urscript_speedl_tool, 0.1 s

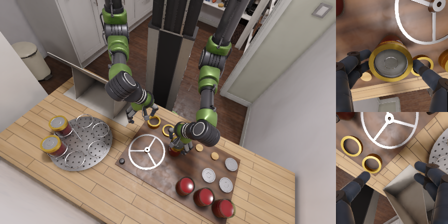R -23 616 369, 0 100 2, -93 0 -36, 77, tips 0 -48 146, 12 47 146, -12 47 147. L 151 691 282, 0 100 -1, -69 1 73, 70, tips 0 43 145, 12 -44 147, -12 -43 147. Base. Camera 800, 13 83 54, 99 -15 0

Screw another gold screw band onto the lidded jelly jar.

speedl(in_tool([0.181, -0.095, 0.064, -0.05, -0.14, -0.99]), a=5) # right
rq_move(99) # right
set_thumb([0.000, 0.000, 0.000]) # right
set_index([0.000, 0.000, 0.000]) # right
set_middle([0.000, 0.000, 0.000]) # right
speedl(in_tool([-0.016, -0.009, 0.005, -0.11, 1.09, 0.54]), a=5) # left
rq_move(89) # left
set_thumb([0.000, 0.018, 0.000]) # left
set_index([0.000, -0.016, -0.001]) # left
set_middle([0.000, -0.022, -0.001]) # left
set_base([0.000, 0.000, 0.00])
